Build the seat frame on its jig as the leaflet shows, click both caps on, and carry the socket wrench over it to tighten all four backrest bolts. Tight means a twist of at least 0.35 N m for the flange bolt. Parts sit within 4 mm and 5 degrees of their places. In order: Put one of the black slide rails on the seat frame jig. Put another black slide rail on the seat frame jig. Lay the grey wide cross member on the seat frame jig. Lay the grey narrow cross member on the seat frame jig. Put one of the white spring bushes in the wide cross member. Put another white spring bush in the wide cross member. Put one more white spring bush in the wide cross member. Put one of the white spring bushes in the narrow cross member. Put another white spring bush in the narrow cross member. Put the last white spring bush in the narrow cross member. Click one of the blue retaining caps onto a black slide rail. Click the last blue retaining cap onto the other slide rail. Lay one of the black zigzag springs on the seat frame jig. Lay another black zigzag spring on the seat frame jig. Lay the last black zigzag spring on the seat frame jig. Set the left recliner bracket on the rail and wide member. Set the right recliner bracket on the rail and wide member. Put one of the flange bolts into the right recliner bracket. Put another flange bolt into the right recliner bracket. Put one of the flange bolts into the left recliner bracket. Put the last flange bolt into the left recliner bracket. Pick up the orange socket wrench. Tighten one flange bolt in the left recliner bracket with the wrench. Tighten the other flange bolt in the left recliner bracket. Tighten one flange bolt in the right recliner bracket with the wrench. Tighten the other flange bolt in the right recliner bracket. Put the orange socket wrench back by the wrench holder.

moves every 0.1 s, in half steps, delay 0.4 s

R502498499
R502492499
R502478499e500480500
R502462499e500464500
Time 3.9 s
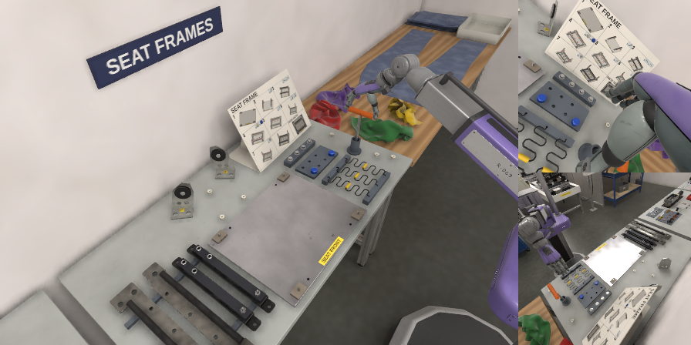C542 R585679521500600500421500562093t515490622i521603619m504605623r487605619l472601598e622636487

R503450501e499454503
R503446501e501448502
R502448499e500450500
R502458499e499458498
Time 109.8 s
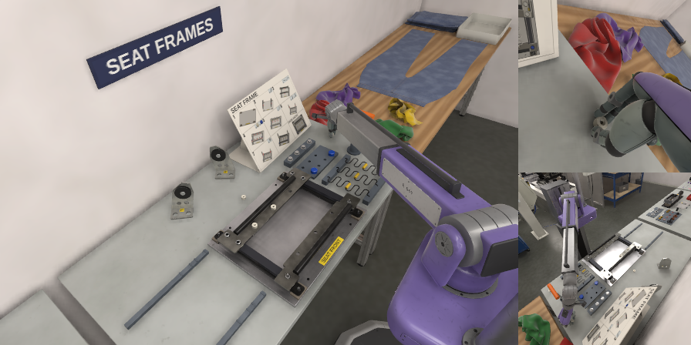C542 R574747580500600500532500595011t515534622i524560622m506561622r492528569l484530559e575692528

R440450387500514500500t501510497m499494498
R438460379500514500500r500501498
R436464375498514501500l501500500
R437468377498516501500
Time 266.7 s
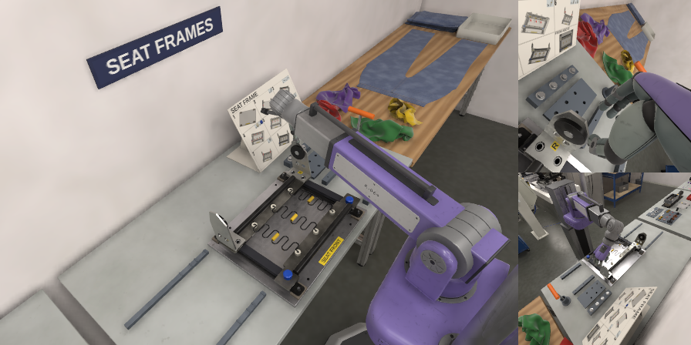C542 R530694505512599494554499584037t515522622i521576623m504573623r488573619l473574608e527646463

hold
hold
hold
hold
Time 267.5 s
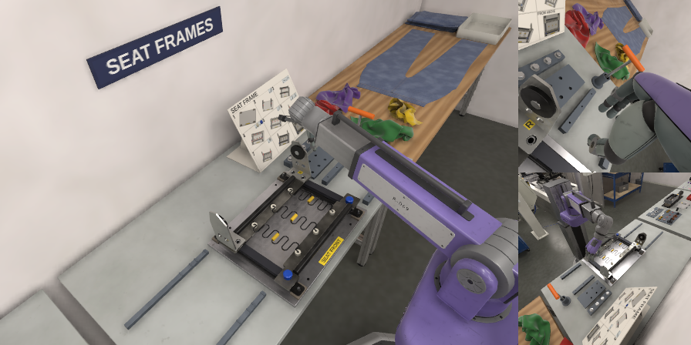C542 R544694494512599494554499584036t515522622i521573623m504573623r488573619l473575608e541646452

Rt500474501i496525497m501473479r502470482l505475494
Rt500473499i495524495m502472471r503463466l508461478
Rt500481498m501479474r505473469l508466467
Rm500492487l506482472
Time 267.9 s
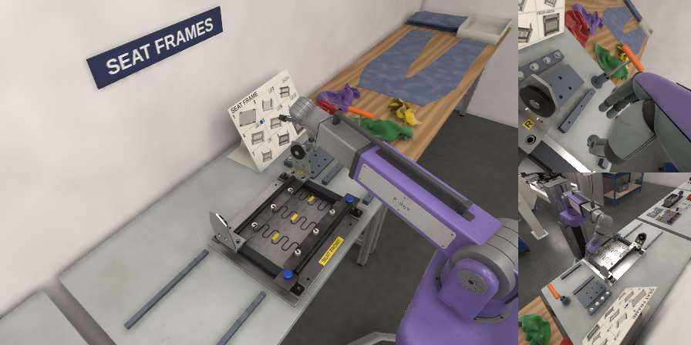C542 R544694494512599494554498584038t515520622i521576623m504571622r488572619l473575608e541646452

Rm501495492l503495485
Rt500499500i500501500r500498497l502499495
R501498506499498498500t500504500i500498501r500498494l501499495
R503498526496490493500t500507500i500495502
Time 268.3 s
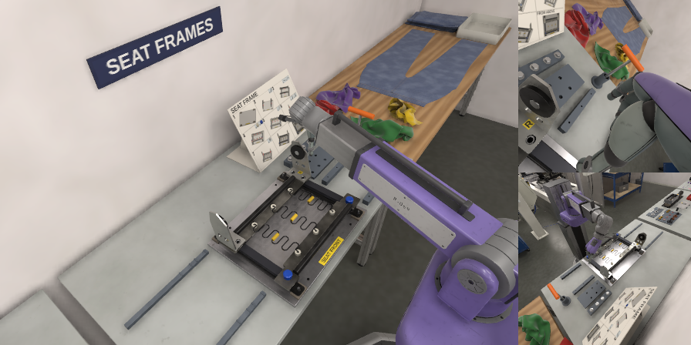C542 R544694494512599494554498584062t515493622i516601619m505541595r491536590l479538590e541646452

R505502550494480485500t500510500i500492503
R505508575492470477500t500511500i500491502r500500498
R502514590492462473500t500511500i500493502
R498524601490456469500t500512500i500493501
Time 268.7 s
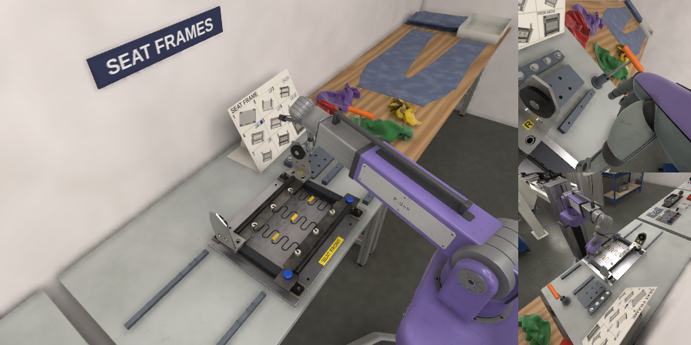C542 R544694495513599494553498585062t515492622i515602619m506536587r491532581l482532573e541646452

R493532604492454468500t500510500i500494501
R482542601492452468500t500508500i500492501
R470554596491450471500t500506500i500492501
R454568582491448471500i500490501
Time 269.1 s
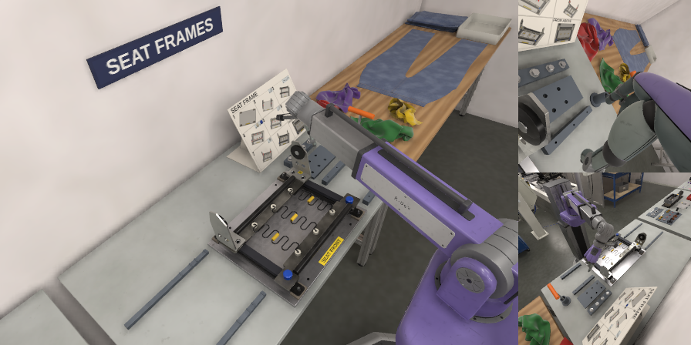C542 R545696511531595492533497594044t515505622i516593621m506536587r491531579l482532570e538649464

R440578560496448472500t500504500i500490500
R425586525503452476500t500504500i500489500
R423588497508460482500t500505500i500489500
R435586474510472490500t500506500i499496500
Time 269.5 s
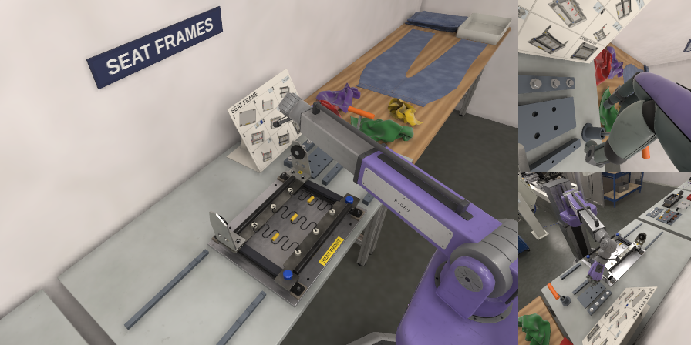C542 R541705531552585499499501600030t515515622i516583623m506536587r491531578l482532570e533658481

R457580467511482494500t500506500i499497500
R477566467505490497500t500507500i500497500
R493546474t500504500
R499524485t500501500
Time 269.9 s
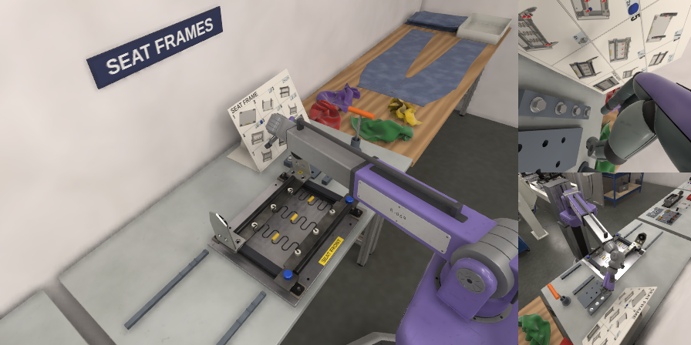C542 R527722537563575518470503595018t515520622i516571623m506536587r491531578l482532570e522676483

R502508495t500504499i500494499m500500498r500500498l501500499
Rt500502500i499500500m500500499r500500499l500501500
Ri500501500
Rm500500501l500500501
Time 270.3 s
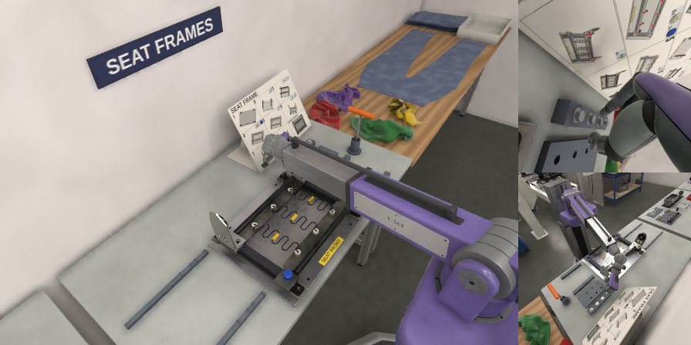C542 R522734532564573524464501593011t515526622i515568623m506536587r491531578l482532570e518689476

R501510502i500501500
R498528508
R498534508
R498528505503500501500
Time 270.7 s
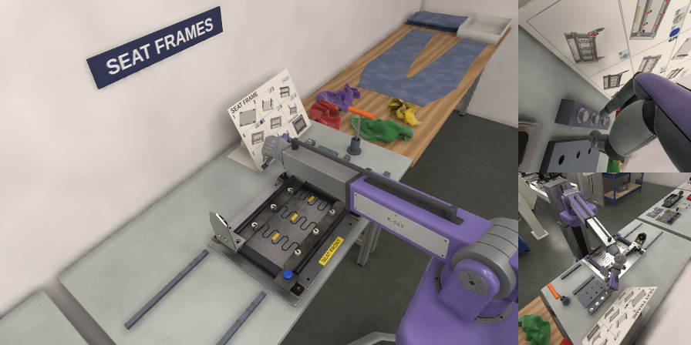C542 R522735531564573524464500593008t515528622i515566623m506536586r491531578l482533570e518690475

R502516499
hold
hold
hold
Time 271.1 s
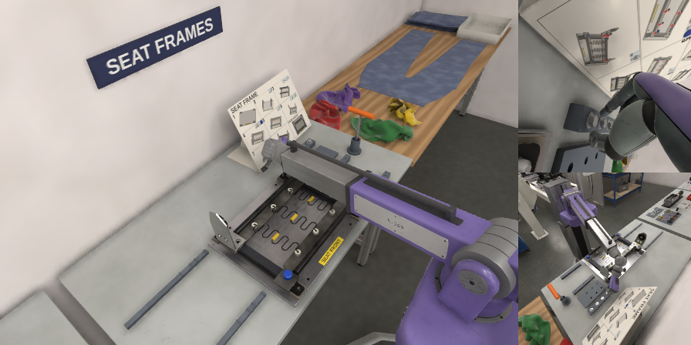C542 R522740533564573524464501593008t515528622i515567623m506536587r491531578l482532570e518694477

Rt500503500
Rt500506500i500498500
hold
Rt499505500i500497500
Rt500505500i501496500
Rt500500499i501496499
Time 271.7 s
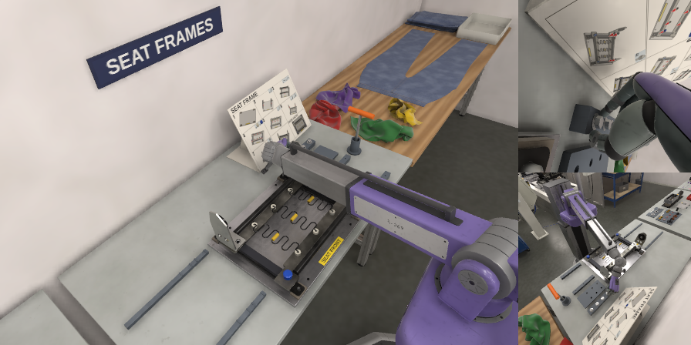C542 R522742533564573525464499593008t515528622i515567623m506536587r491531578l482532570e518697476

Rt500499499i500495499
Rt501504499i500498500
Rt501509498i501494499m500499497r500499497l501500498
Rm500498496r500499496l502499496
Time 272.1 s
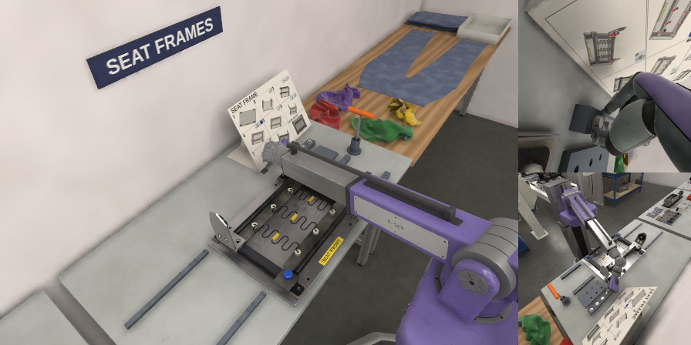C542 R522742533564573525464499593001t515534623i516564622m506536587r491531578l482532570e518697476

Rt501507498i501493499m500498496r500499496
Rt500504499i500495499m500498496r500499496l502499496
Rm500498496r500499496l501500497
Rm500499496r500499496
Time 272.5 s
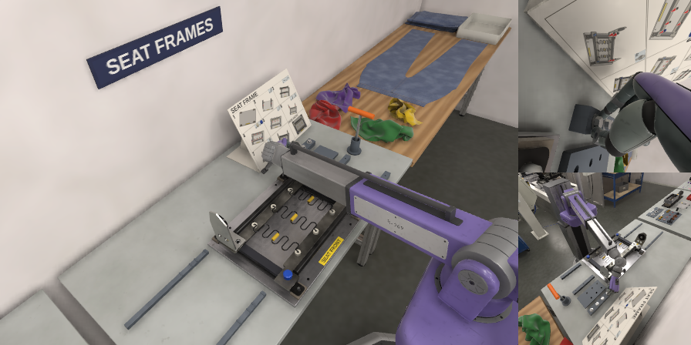C542 R522742533564573525464499593000t515534622i516563622m506536586r491531578l482532570e518697476

Rr500500496
Rt501505498
R502480499
R500456500
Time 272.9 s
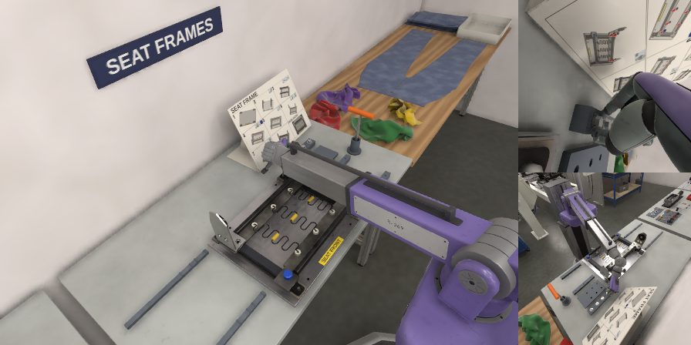C542 R522742533563573525464499593000t515535622i516562622m506533581r492530573l483531565e518697476

R487438484500494500500
R468430463502488499500
R452440433506474499500
R445460412506460499500
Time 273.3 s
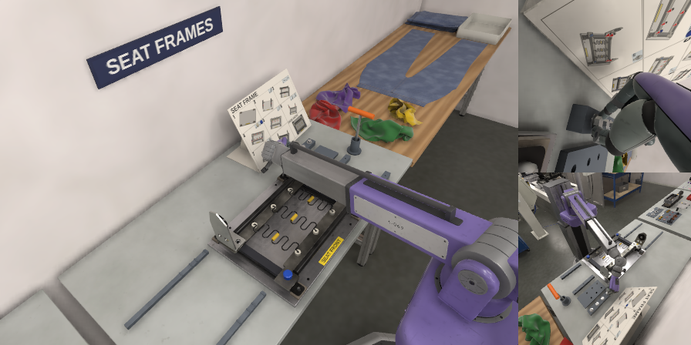C542 R522741533564573525464499593000t515535622i516562622m506533579r492530571l483531563e518696476

R464474406501450497500
R490478412492444498500t501506498
R527482421490446499500t501507498i501494499m500500499r500500498
R555486429496454500500m500500498r500500497l501500499
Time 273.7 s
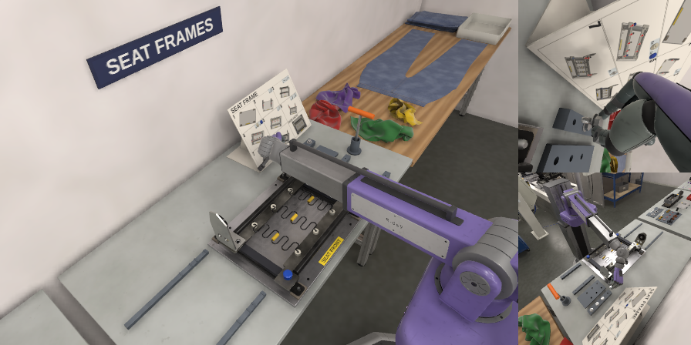C542 R514728524560572535452498588000t515535622i516562622m506533579r492530571l483531563e516686468

R564496442499464503500t501508497i501493498m500500497r500499496l501500498
R556506460499474503500m500500496r500499496l501500498
R537508480499486503500r500500496l501500498
Rt500506498i501494499m500500497
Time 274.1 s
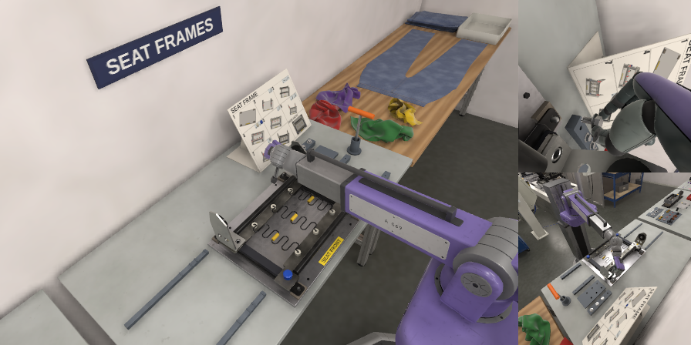C542 R512724509547572550427501568000t515535622i516562622m506533579r492530571l483531563e527681449

R504500500t500504499i500496499m500500499l500500501
Ri501495499m500500502r499500500l500500502
Rm500500503r499500501l500500503
Rm500500503r499500502l501500503
